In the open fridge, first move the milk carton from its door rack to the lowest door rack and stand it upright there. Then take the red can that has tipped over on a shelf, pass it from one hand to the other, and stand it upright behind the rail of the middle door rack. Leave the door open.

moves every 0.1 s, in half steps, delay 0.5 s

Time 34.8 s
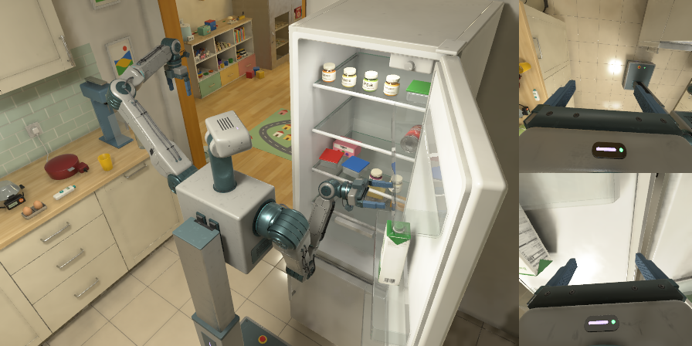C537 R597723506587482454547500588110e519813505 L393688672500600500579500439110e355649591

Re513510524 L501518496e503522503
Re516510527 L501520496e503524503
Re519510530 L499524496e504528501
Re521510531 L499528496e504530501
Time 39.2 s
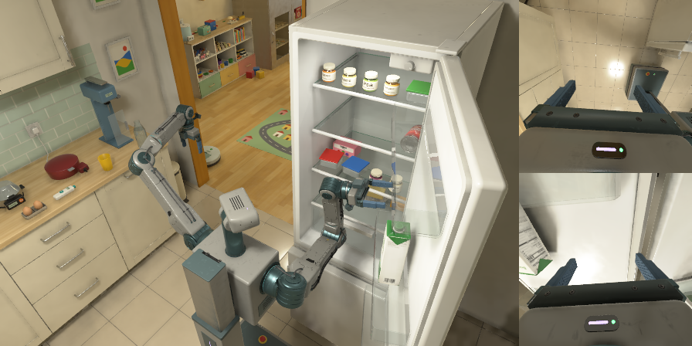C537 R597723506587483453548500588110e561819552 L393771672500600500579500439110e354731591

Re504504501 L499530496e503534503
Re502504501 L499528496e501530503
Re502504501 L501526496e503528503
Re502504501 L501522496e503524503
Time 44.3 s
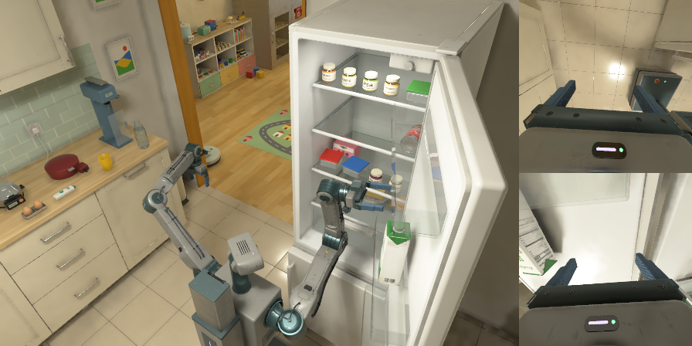C537 R594723502588485455546500589110e561818546 L393825672500600500579500439110e355786591

R454504379499488496500 L501496498
R470504389499490496500
R488502402498492495500
R504502418498492495500
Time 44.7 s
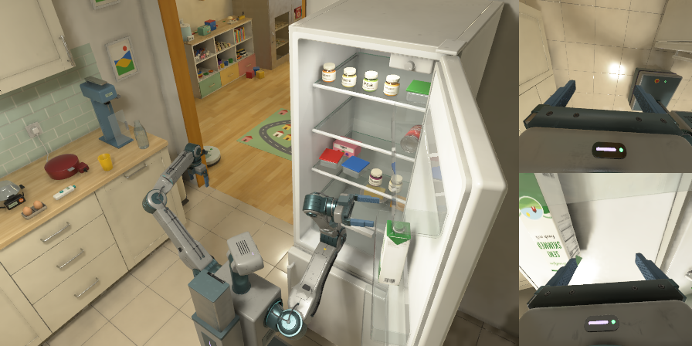C537 R580723484592487463538500593110e558808542 L393825672500600500579500439110e355786591

R511500446
R508500471
R504498489500500500500
R499498496
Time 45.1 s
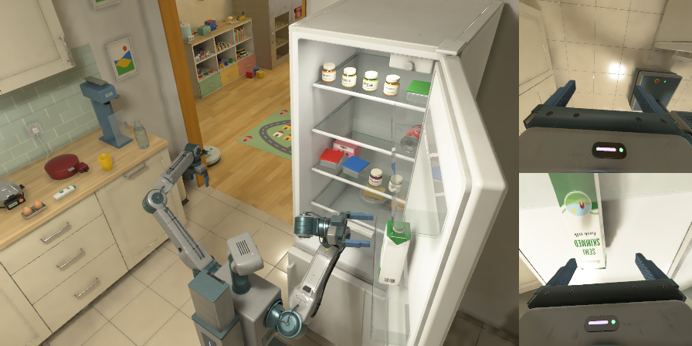C537 R572724463594484470530499595110e561794529 L393825672500600500579500439110e355786591

hold
hold
R524498487500498500500
R545494480500494500500
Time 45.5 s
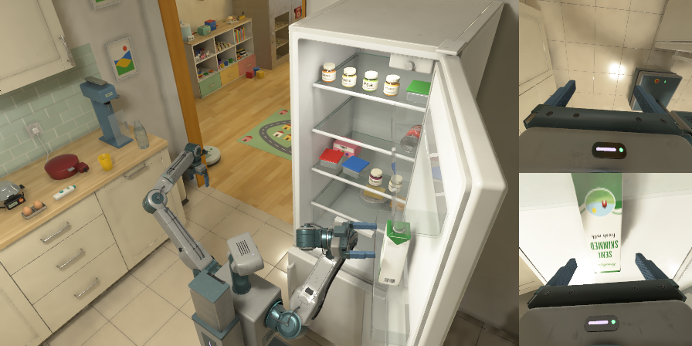C537 R573724456594482472528500596110e565792523 L393825671500600500579500439110e355786591

R566492475
R571490475
R568488478
R562488480500500500460
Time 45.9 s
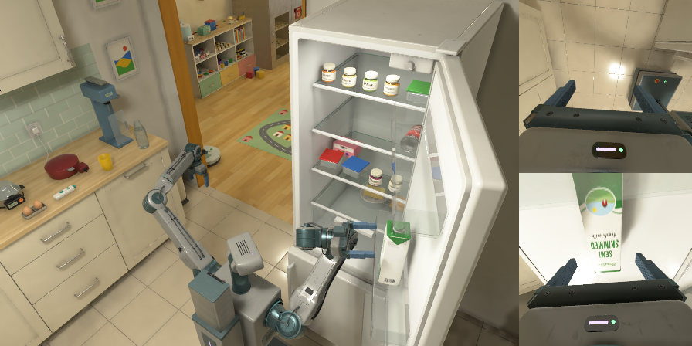C537 R573724456594482472528500596110e565792523 L393825672500600500579500439110e355786591

R553490483500500500460
R544492484500500500460
R529494489500500500460
R515496493500500500460
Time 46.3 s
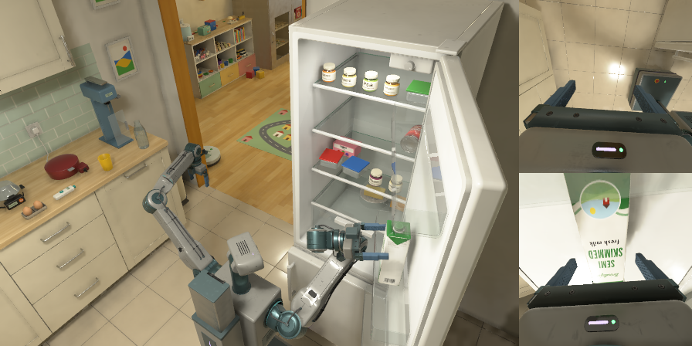C537 R584722453595483474526500597110e573794516 L393825671500600500579500439110e355786591

R504498495500500500460
R499498496500500500460
R499500496502500501490
R498500495503500499490
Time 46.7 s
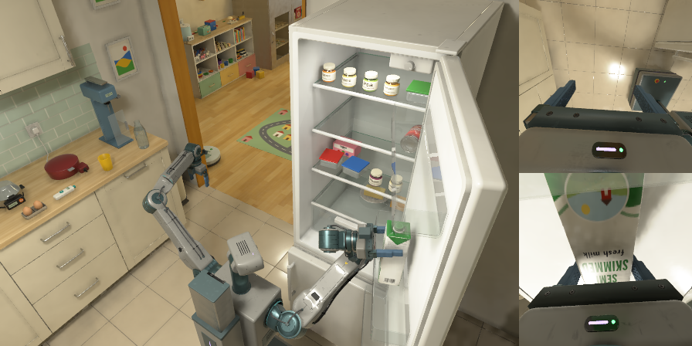C537 R592721451595483474526500597072e579796510 L393825672500600500579500439110e355786591

R499500496500500500490
R499500496500500500500
hold
hold
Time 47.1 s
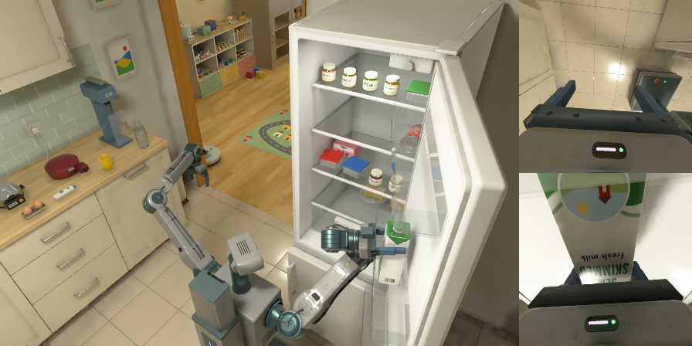C537 R593720451595483474526500597067e581797508 L393825672500600500579500439110e355786591

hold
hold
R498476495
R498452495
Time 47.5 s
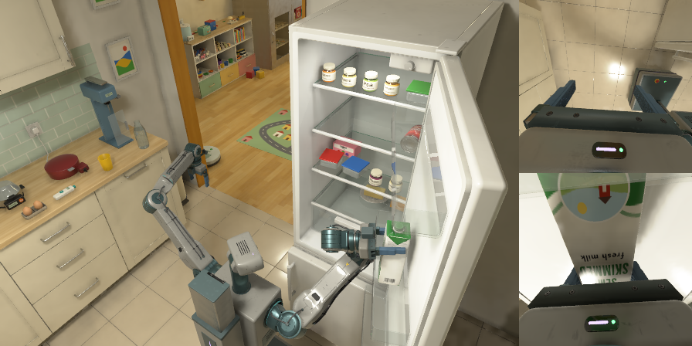C537 R593720451595483474526500597067e581797508 L393825672500600500579500439110e355786591

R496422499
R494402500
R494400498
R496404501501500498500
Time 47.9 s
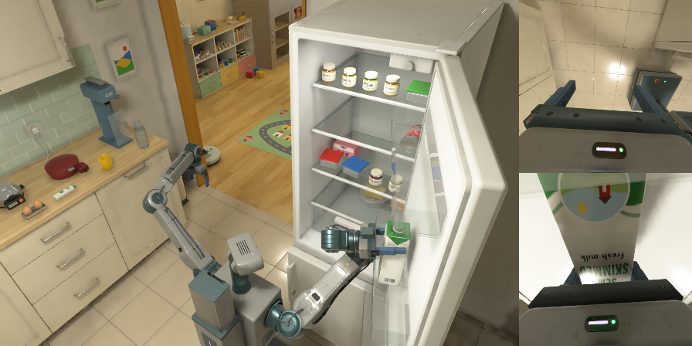C537 R593720451595483474526500597067e581797508 L393825672500600500579500439110e355786591

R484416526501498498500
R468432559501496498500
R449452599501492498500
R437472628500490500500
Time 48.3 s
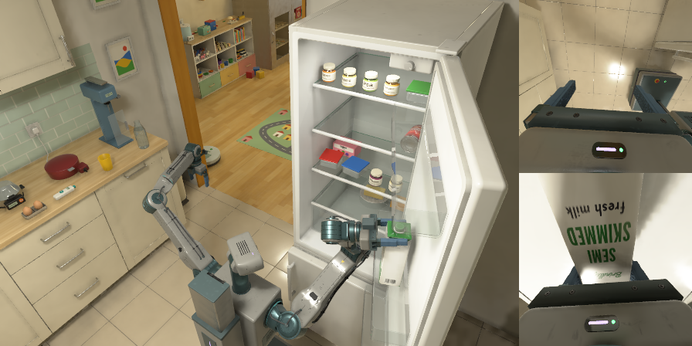C537 R593708450595483474526500597069e575790508 L393825672500600500579500439110e355786591

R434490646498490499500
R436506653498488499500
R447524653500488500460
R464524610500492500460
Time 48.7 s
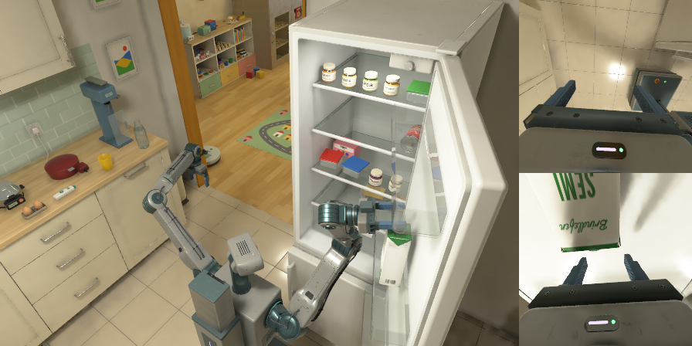C537 R590695456595483475525499597069e565781508 L393825671500600500579500439110e355786591

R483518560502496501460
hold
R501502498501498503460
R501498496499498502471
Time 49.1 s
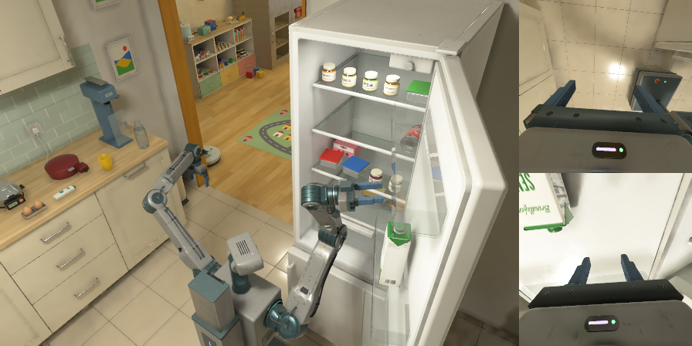C537 R579693480597482482519500598057e553781521 L393825672500600500579500439110e355786591

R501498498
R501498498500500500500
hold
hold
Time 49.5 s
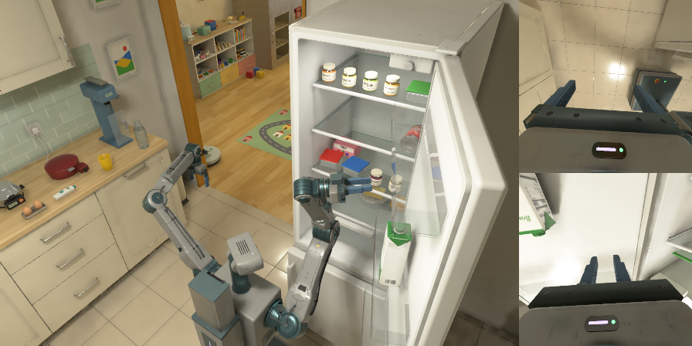C537 R576697491597483484516500599017e548786531 L393825672500600500579500439110e355786591

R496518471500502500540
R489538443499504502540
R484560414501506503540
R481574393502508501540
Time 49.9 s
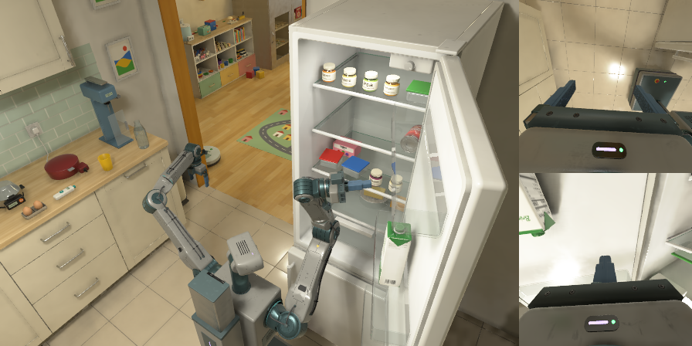C537 R576696492597483485516500599000e548786531 L393825672500600500579500439110e355786591

R481582387502510501540
R481582387500512500540
R489578396500512500540
R495570407501512498540
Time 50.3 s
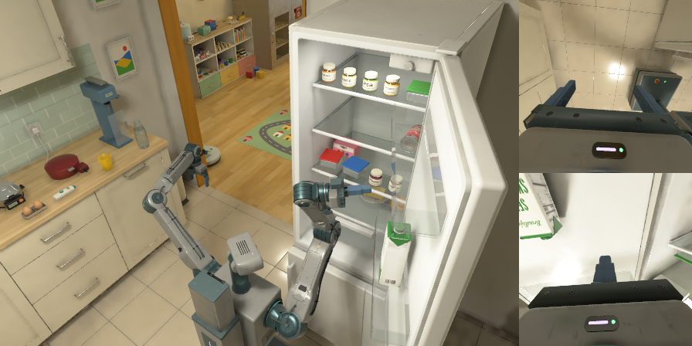C537 R575700487597483483517500599000e549786531 L393825672500600500579500439110e355786591

R508560418500510500524
R518546432
R518528456499506502500
R511514476
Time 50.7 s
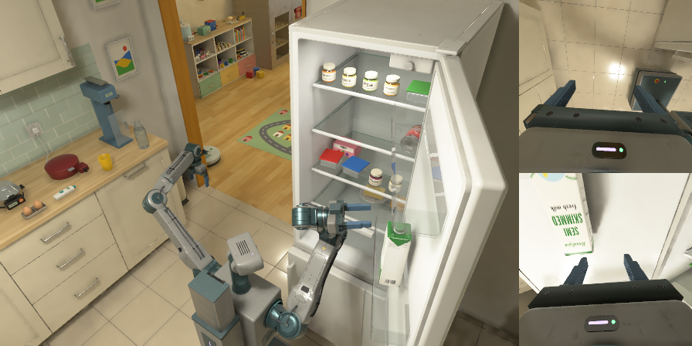C537 R572713469596483478522500597078e555789529 L393825672500600500579500439110e355786591

hold
hold
hold
hold
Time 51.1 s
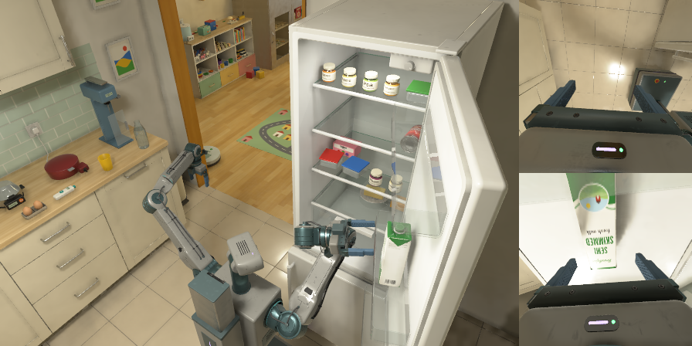C537 R573723456595482473527500596110e565791523 L393825672500600500579500439110e355786591

hold
R526496488
R547492481
R567490473
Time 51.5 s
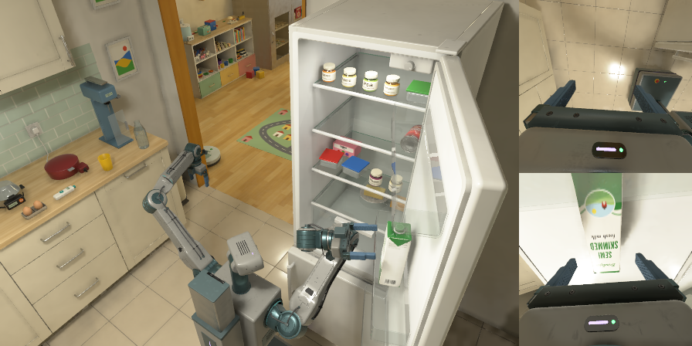C537 R574724455594483472528500596110e566792522 L393825672500600500579500439110e355786591

R572488473
R569488474
R561486477500498500460
R554488481501498498460
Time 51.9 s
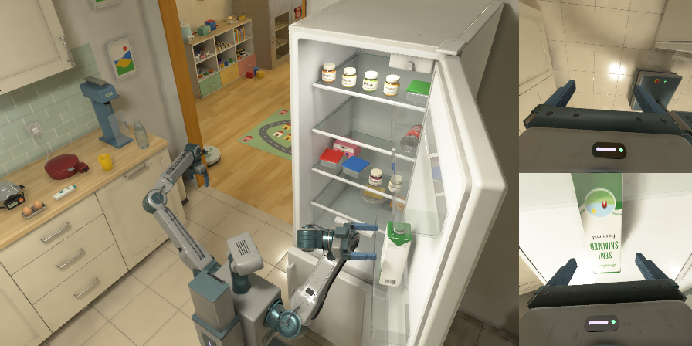C537 R575724455594483472528500596110e566792522 L393825672500600500579500439110e355786591

R544492484501500498460
R529494489500500500500
hold
R504498495500500500460
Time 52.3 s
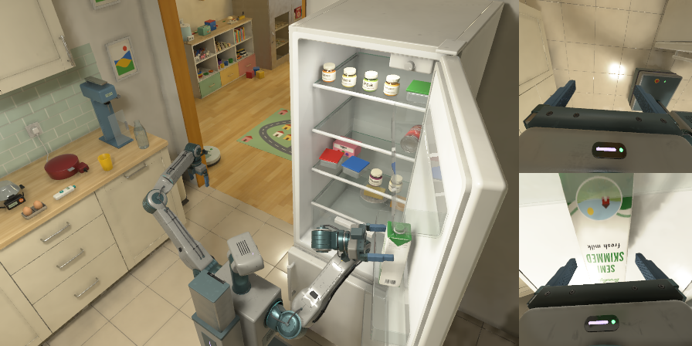C537 R587722451594483472529500596110e575795514 L393825672500600500579500439110e355786591

R498498495500500500460
R498500495500500500490
R498500495500500500490
R498500495500500500490
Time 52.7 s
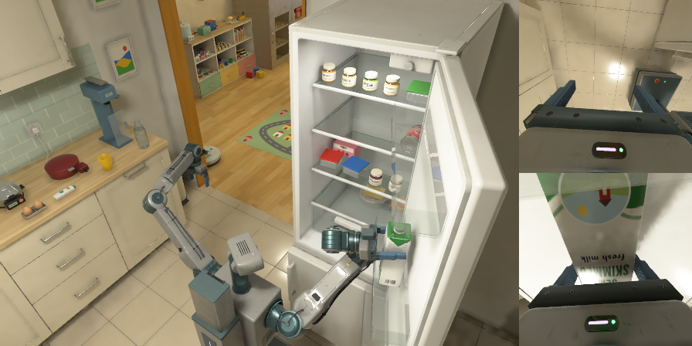C537 R594721449595483472528500596080e581797508 L393825672500600500579500439110e355786591

hold
hold
hold
hold
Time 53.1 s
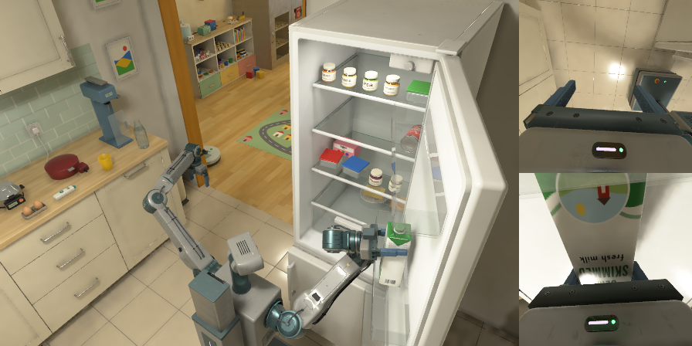C537 R594721449595483472528500596067e581797508 L393825672500600500579500439110e355786591

R498476495
R498450495
R496420499
R494402500501500498500
